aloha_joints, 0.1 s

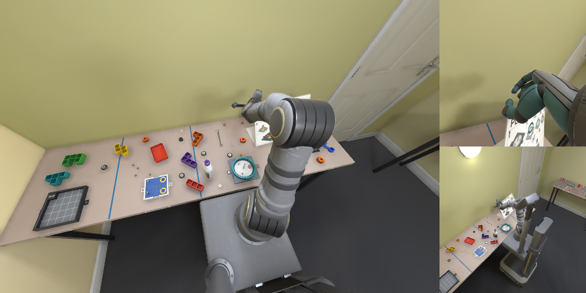R joints 29 18 18 118 41 -36 -18, 578 -168 233, 58 -19 -79, 54 -63 56, 7, tips 14 26 90, 15 54 91, 5 36 62. Torso joints 473. Base. Camera 9 142 716, 55 -13 -82, -23 -97 0
[0.501, 0.310, 0.312, 2.066, 0.721, -0.633, -0.309, 0.09, 0.014, 0.026, 0.090, 0.015, 0.054, 0.091, 0.005, 0.036, 0.062, 0.473, 0.000, 0.000, 0.000]

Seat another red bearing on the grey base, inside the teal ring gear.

[0.485, 0.311, 0.305, 2.038, 0.787, -0.612, -0.372, 0.14, 0.014, 0.021, 0.090, 0.014, 0.058, 0.091, 0.005, 0.036, 0.062, 0.473, 0.000, 0.000, 0.000]
